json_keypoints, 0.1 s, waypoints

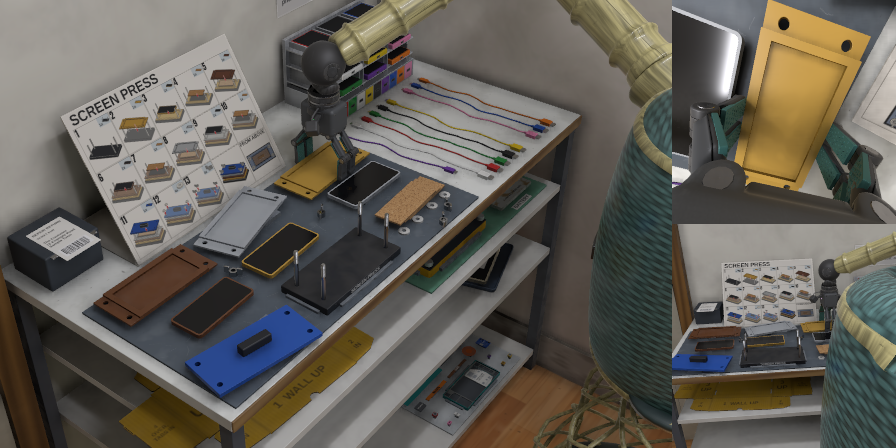R 784 -183 25, 0 0 -100, 98 -20 0, 95. Base. Camera 80 1346 1107, 33 -74 -59, -91 -40 0
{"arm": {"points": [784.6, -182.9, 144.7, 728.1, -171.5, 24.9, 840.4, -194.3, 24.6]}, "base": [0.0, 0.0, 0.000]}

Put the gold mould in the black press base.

{"arm": {"points": [784.7, -182.7, 144.3, 733.3, -171.8, 24.4, 835.7, -193.6, 24.3]}, "base": [0.1, 0.0, 0.001]}
